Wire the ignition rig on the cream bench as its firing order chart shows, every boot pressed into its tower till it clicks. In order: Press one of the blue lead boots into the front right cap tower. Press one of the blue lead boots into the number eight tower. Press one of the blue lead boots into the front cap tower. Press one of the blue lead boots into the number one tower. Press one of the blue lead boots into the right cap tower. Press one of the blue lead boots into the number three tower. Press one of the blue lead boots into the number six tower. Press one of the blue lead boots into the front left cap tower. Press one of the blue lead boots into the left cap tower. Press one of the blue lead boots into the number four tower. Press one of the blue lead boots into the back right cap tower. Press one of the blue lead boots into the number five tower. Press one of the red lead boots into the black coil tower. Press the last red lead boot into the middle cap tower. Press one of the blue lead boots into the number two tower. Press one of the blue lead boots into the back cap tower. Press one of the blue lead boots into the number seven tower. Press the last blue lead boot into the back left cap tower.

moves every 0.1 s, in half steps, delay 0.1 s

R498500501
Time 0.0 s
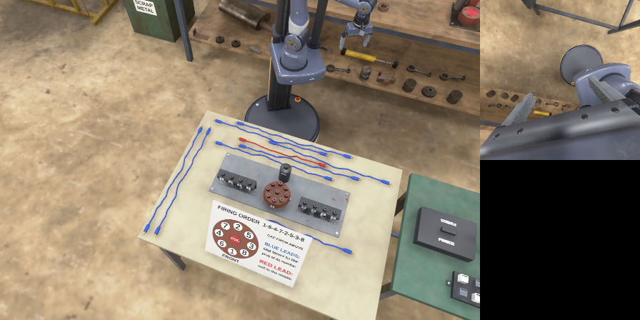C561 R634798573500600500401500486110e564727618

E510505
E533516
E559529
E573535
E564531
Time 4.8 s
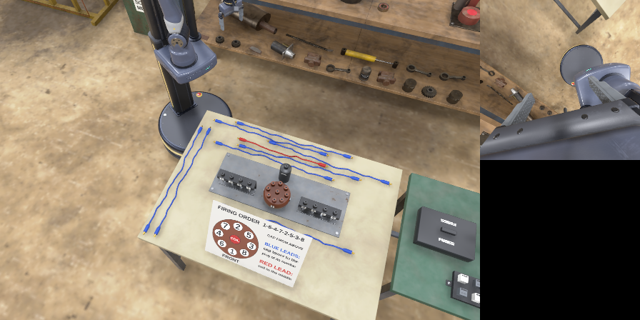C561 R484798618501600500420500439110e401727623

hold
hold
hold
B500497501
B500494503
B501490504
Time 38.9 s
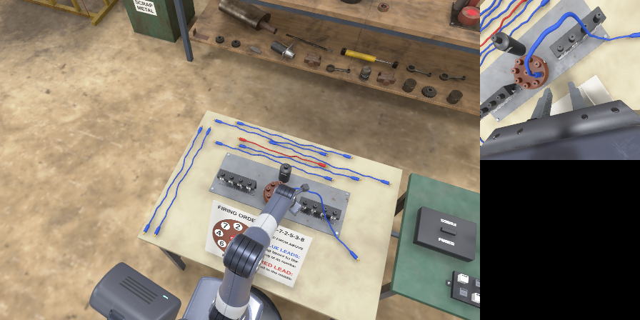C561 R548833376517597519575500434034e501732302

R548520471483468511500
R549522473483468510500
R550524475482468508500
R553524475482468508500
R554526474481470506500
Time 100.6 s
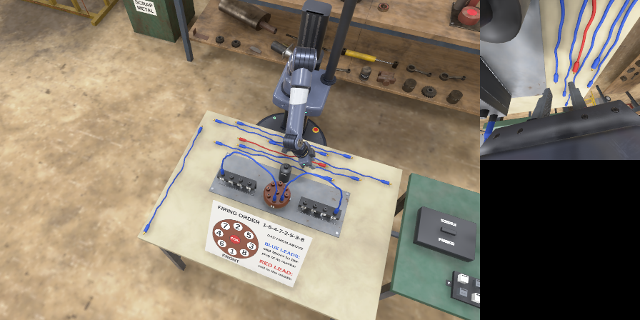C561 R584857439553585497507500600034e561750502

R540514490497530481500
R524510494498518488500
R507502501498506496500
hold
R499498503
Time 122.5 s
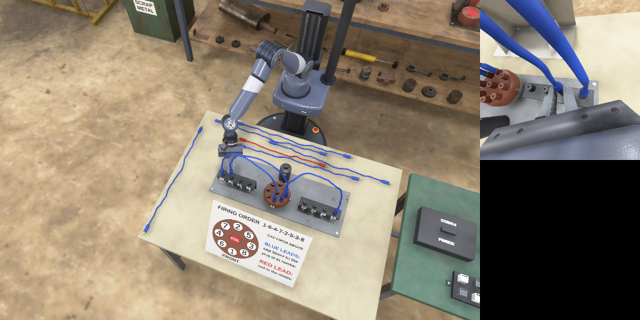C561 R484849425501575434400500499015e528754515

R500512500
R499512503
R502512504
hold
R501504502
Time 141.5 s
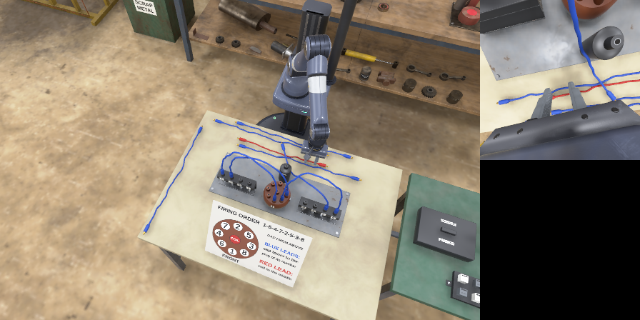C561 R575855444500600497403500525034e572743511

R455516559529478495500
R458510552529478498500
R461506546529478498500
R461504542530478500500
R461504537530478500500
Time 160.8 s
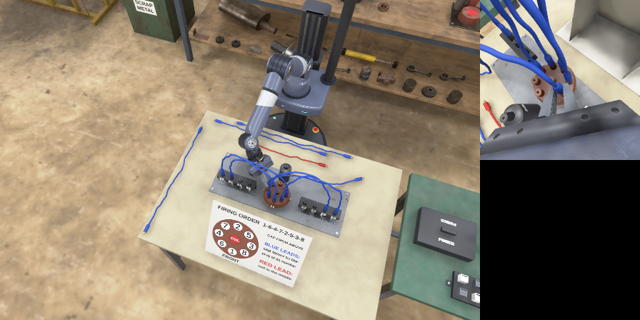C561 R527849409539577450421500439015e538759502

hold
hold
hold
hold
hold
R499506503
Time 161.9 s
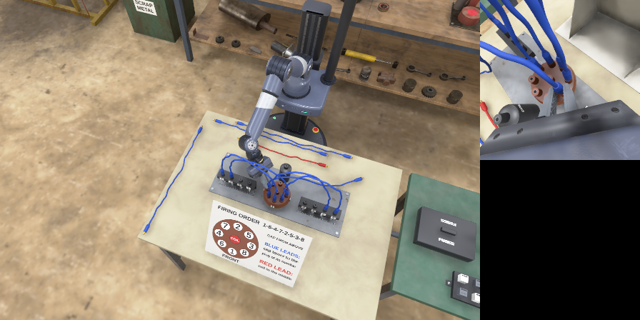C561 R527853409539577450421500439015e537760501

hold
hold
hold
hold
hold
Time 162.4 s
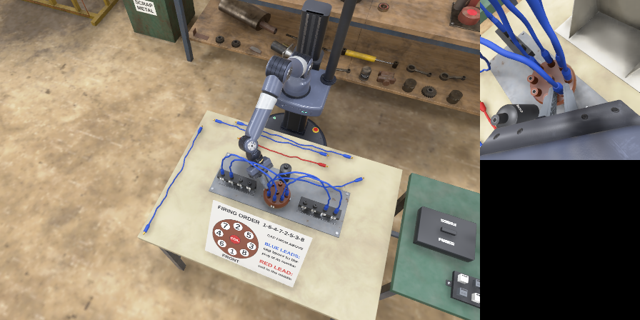C561 R527854409539577449421500439015e537761500

hold
hold
hold
hold
hold
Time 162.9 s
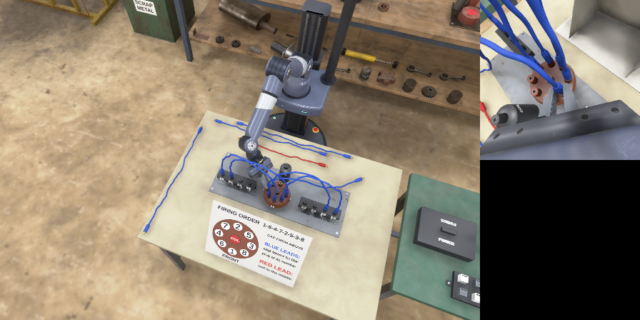C561 R527854409539577449421500439015e537761500

R499512503
R499522503
R499526503
R499528503
R499528503503500501500
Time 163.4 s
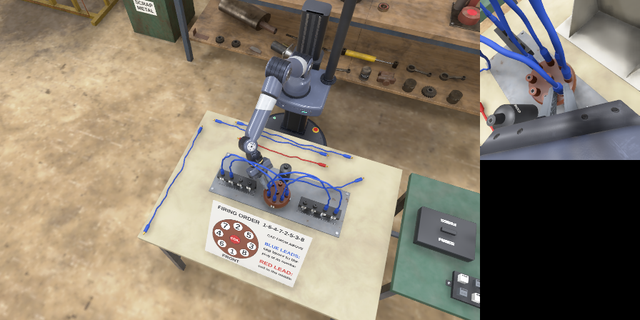C561 R527856409540576449421500439015e536762500

hold
R499512503
R499504503
R499498503
R499496503
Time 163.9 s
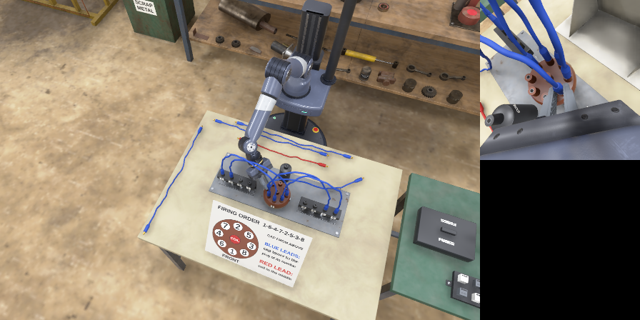C561 R527856409540576449421500439015e536762500

hold
hold
R499496503
hold
R499496503500500500512
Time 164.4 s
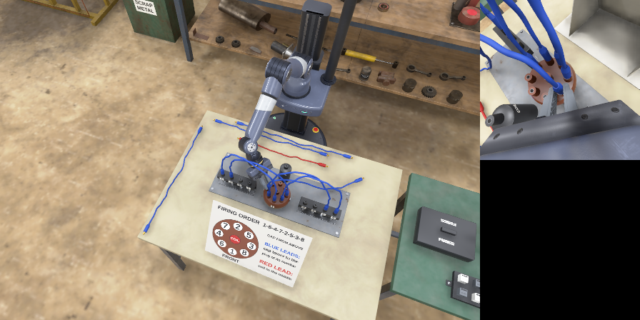C561 R527856409539577450421500439015e536762500

R499498503
R495494507
R490488515
R482474526
R475460534
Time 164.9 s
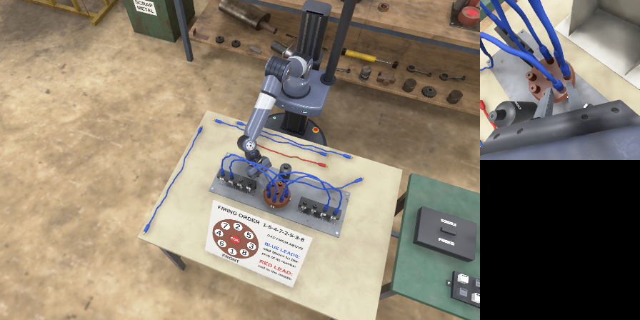C561 R525854411539577450421500439027e536761501

R478448539501504502507
R492442541507510505500
R513452536512518509500
R535476527515524510500
R551496518519528510500
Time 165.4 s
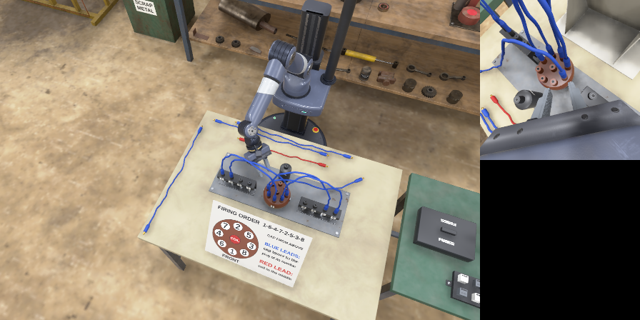C561 R524842421531581451415500447034e540750511

R557502512522530511500
R560504511521528509500
R560506511520528507500
R559504511520530507500
R560504511522532506500
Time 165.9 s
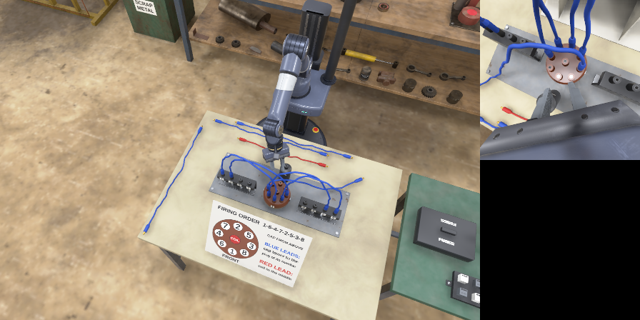C561 R539843423512592462404500471034e553744513

R560504511521532505500
R560506511520530503500
R560506511521530500500
R559506509521530500500
R561506508521532500500
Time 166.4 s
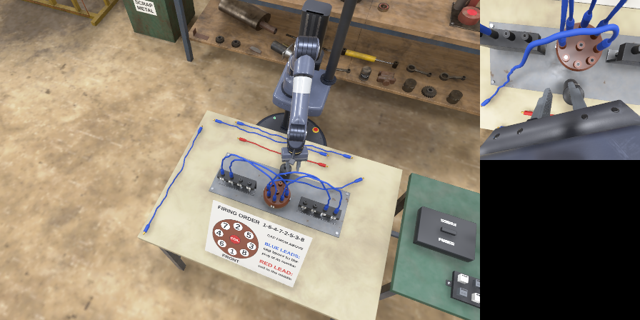C561 R556845425500598479400500500034e564744510

R563508507521532497500
R560508506520530496500
R559508504520530496500
R562508505519530494500
R561510503519530492500
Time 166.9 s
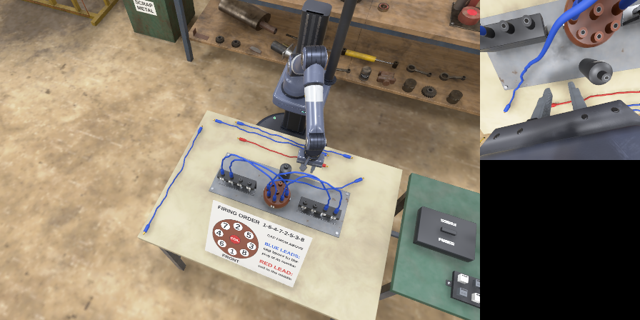C561 R573847426499600498404500529034e571749503

R558510503519530492500
R560510502520530491500
R562510501519530490500
R559510500518530488500
R557508501516530487500
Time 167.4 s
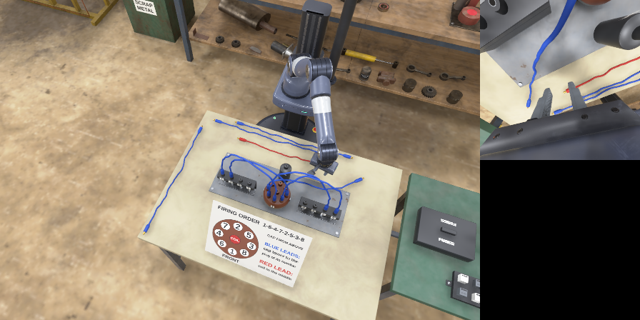C561 R591851426511598516418499557034e577759493

R557508501516530487500
R558506498515530485500
R554504498514530483500
R552502499512530484500
R554502498512532484500
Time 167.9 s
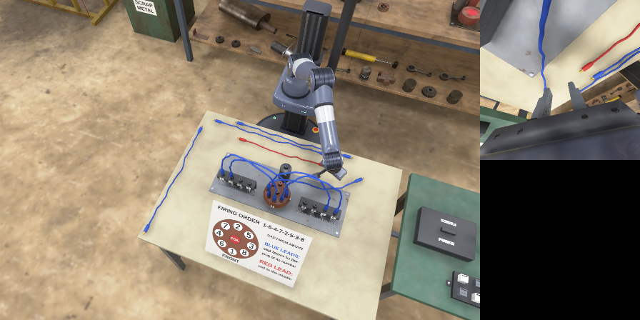C561 R605853425528593524435500576034e579765489

R553502496511532483500
R551504497511532483500
R549514498509530484500
R546532498507528483500
R536544499504522486500
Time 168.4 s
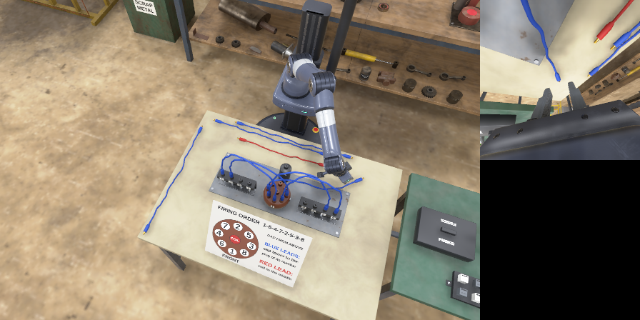C561 R619856423548585522459500591034e581769487

R516544500502512492500
R505534502501506497500
R500514500
R499502503
hold
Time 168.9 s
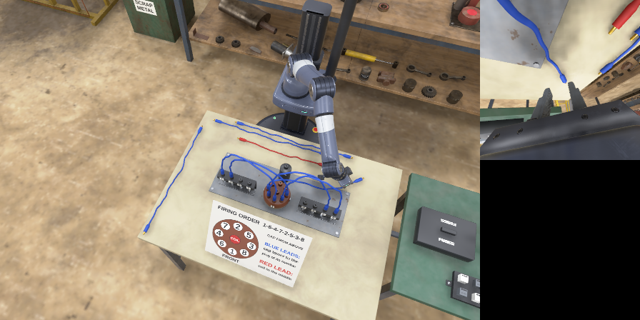C561 R623864423554582519467500595034e582773484

hold
R524516514503496489500
R550534525507494480500
R565546531510494476500
R565542531509494475500
R558542528508494477500
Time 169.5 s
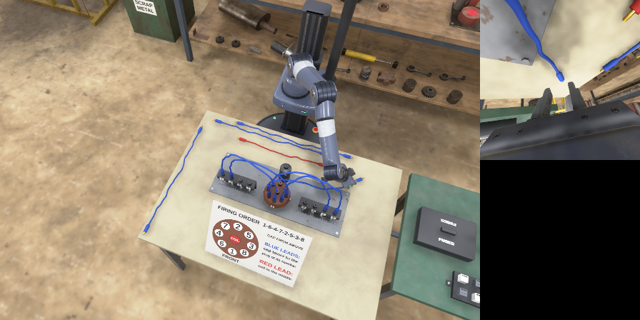C561 R632871427562575524464499593034e584780481

R547540524507496483500
R532534517
R516526509500500496500
R506518506499500498500
R500512504
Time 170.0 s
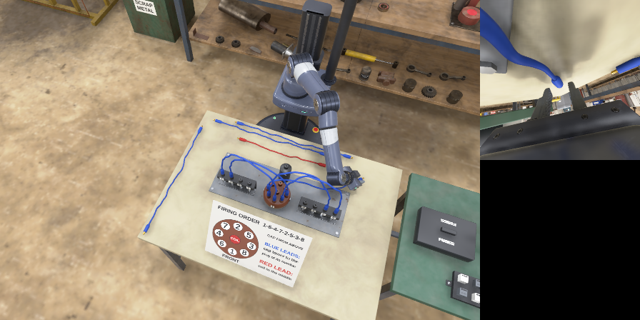C561 R644881431570565530461500592034e589790478

hold
R498500501
hold
hold
R498500501
R500502500500500500466
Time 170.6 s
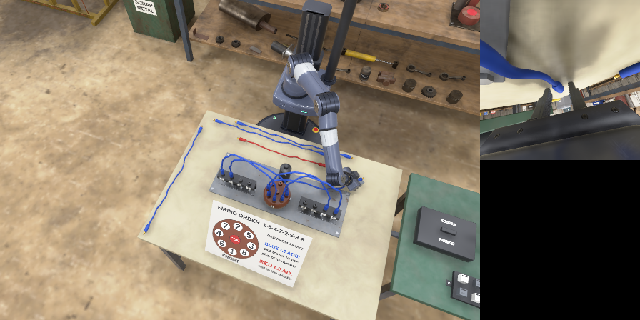C561 R644883432570565530461500592034e589791478

hold
hold
hold
hold
hold
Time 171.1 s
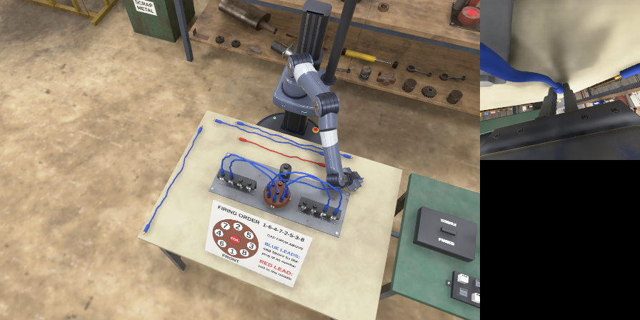C561 R644883431570565530461500592015e589792478

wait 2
R496478505499500503500
R492458507497502506500
R480450513492504515500
R469456522489506526500
R461464525486508533500
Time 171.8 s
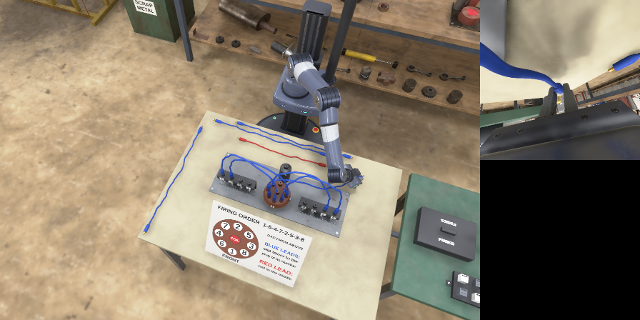C561 R642877432567569527462500593015e589783481

R458474523487508534500
R454474520488506536500
R448466517488504536500
R440458515488502536500
R435454510488500536500
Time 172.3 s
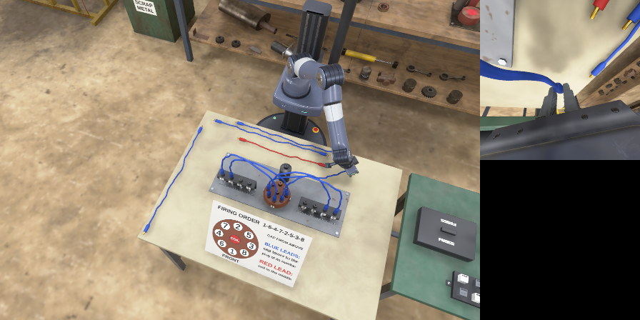C561 R630869438543589514468500595015e589762493

R434450504488498536500
R432448496488496536500
R435450481488494536500
R441454466488492536500
R446458450485492535500
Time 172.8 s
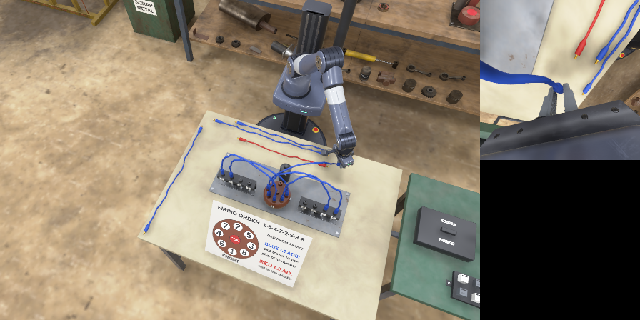C561 R613856437511599504466500594015e587751503

R450464441487490534500
R453468430486488533500
R457472421484486534500
R459476420483486532500
R460478417484484529500
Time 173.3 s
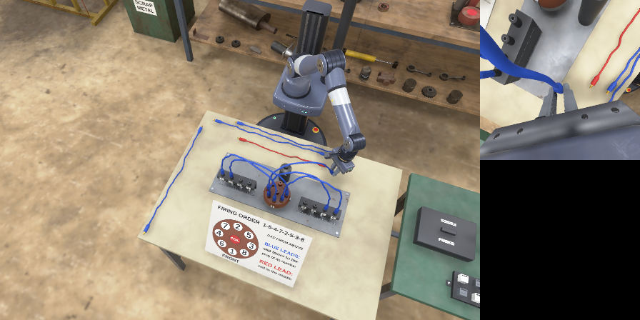C561 R599846420480597490457500590015e589755500

R457482421483480527500
R457488425483478527500
R458494432483474523500
R458500434482472521500
R459508441484474518500
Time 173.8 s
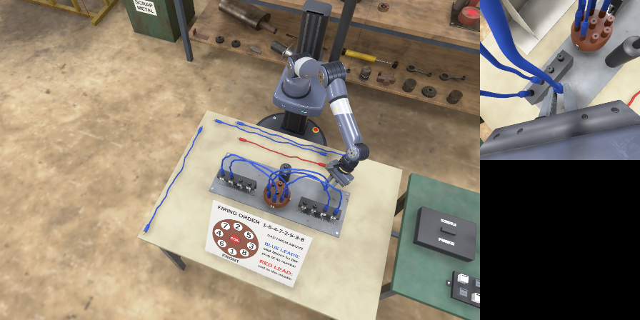C561 R588843399460587471441500581015e590763493

R460518447487478514500
R470524462490486507500
R481524481495492503500
R491514496
hold
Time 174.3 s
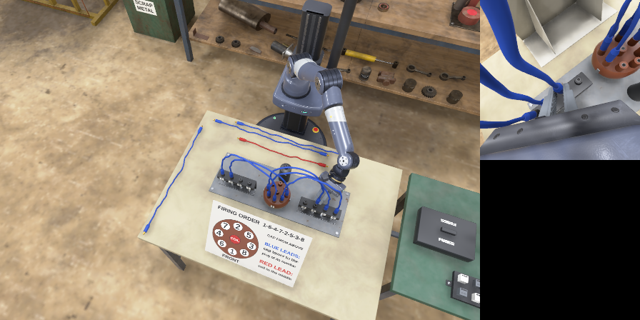C561 R579848387457578456428500570015e587768489

R499498503
hold
R499500503
R500506504
R501512506
R500514504
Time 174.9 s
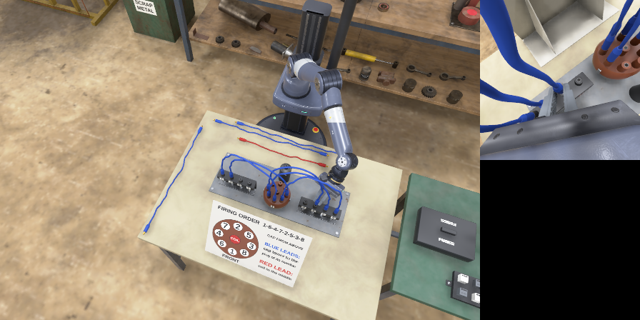C561 R579850387457578456429500570015e588768488

R499512503
R497512504
R497510504
R499506503
hold
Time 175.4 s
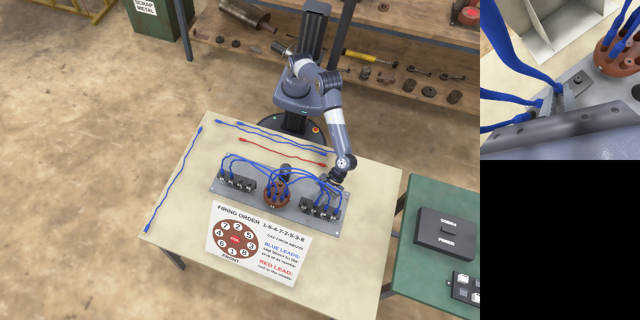C561 R579852387457578456429500570015e588769488

hold
R498512501
R498522501
R498526501500500500500
R498528501
R498528501
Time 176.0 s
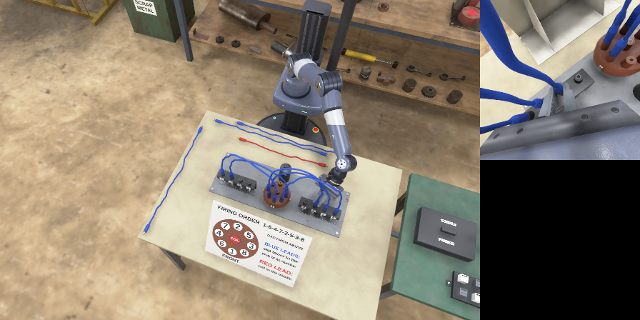C561 R579855387456578455429500570015e588771487

hold
R498512501
R498504501
R498498501
R498496501
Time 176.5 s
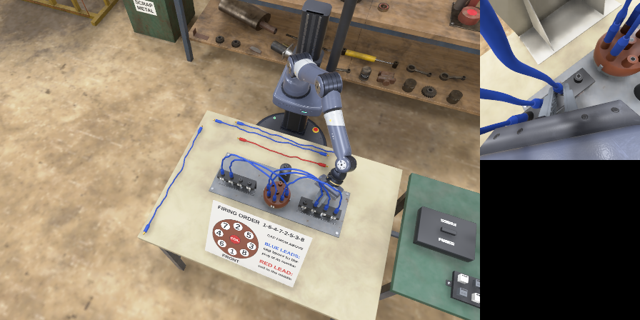C561 R579855387456578455429500570015e588771487

hold
hold
R500496500498500501512
R501496502
R507488510
R515480519
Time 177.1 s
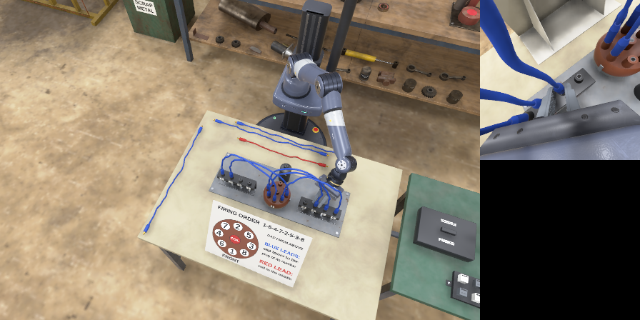C561 R579855387456578456429500570025e588771487

R524464528
R524452537501500497507
R513444550506498494500
R491446559512498489500
R453470560516496484500
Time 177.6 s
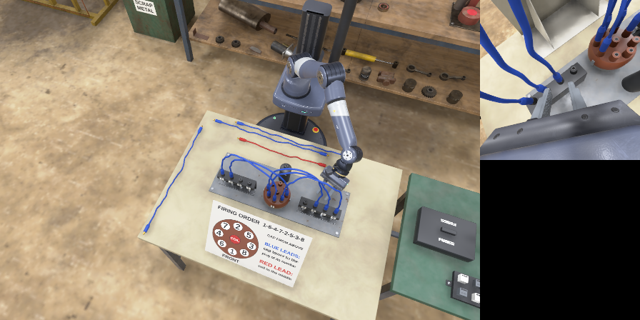C561 R585845395458579456428500569034e589761494

R424498557521494480500
R410512556522492481500
R411510558520492482500
R410508560519492485500
R410508560517492486500
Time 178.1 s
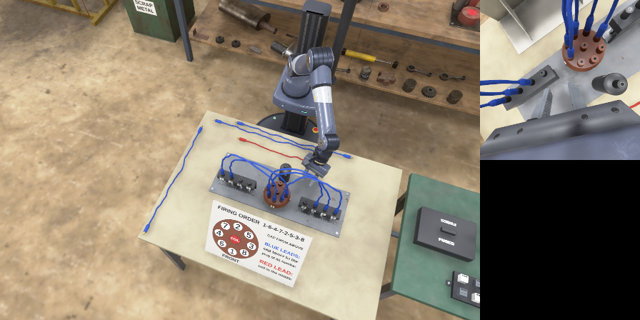C561 R566843411474591469424500565034e576749503

R410508560516492487500
R410508560517492489500
R411508562517490489500
R414508560517490489500
R412508564517492489500
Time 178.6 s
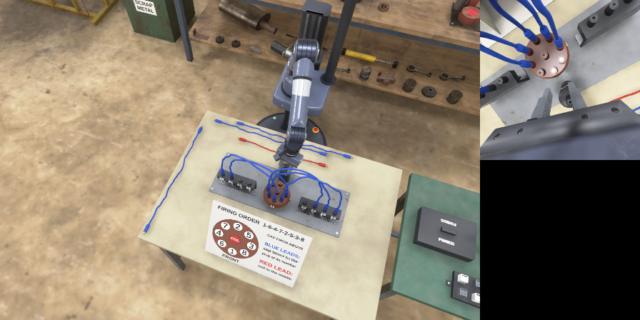C561 R543846427488598482419501558034e562745509

R414508563518492490500
R414510565518490490500
R414512565518490490500
R413512566518490490500
R414514567518490490500
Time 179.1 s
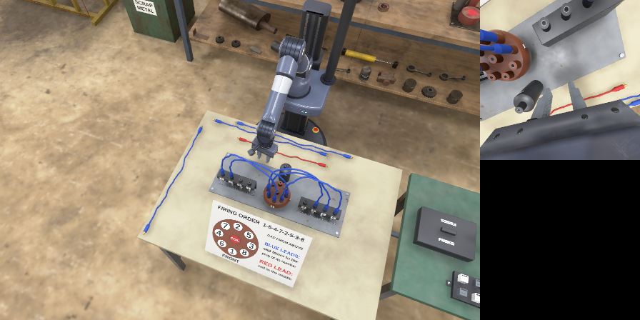C561 R519849444499600497414501551034e549746512

R417514565519490492500
R417514565519490492500
R415514566519490492500
R416514568519490492500
R415514569519490494500
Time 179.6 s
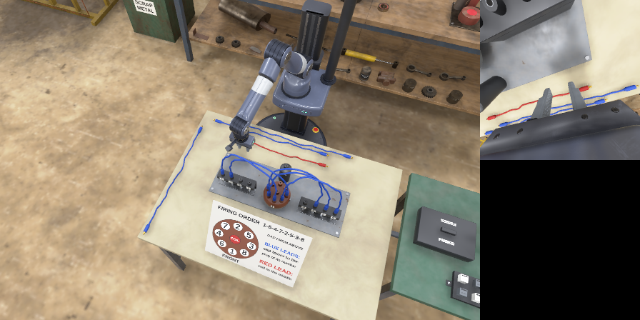C561 R496853462507599514409501542034e534751513

R415514566519490494500
R415512566519490494500
R418512567519492494500
R416512568519492494500
R415512566519490494500
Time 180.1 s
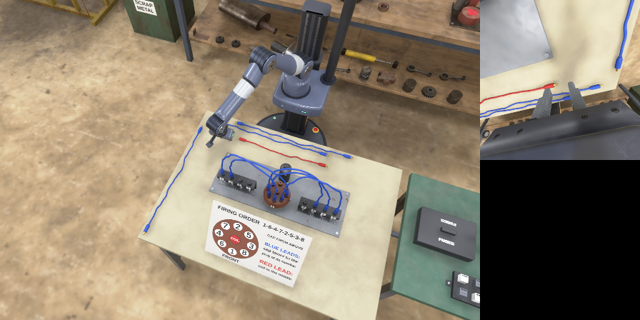C561 R471857482513593534406501534034e516764514

R415510566518490495500
R414508567519492497500
R415508566519494497500
R417512565519492497500
R429530557517494498500
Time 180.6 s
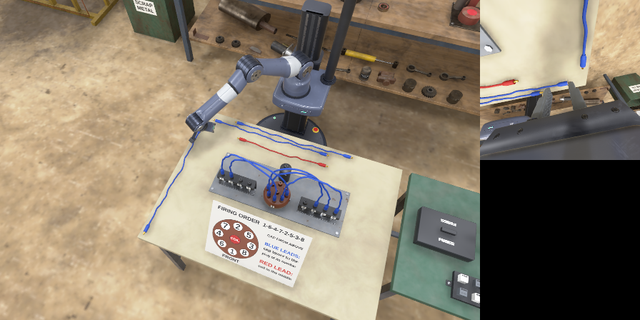C561 R450860498514586548404501527034e505776516

R444548544512496498500
R470552525506496499500
R488546511
R499526503
hold
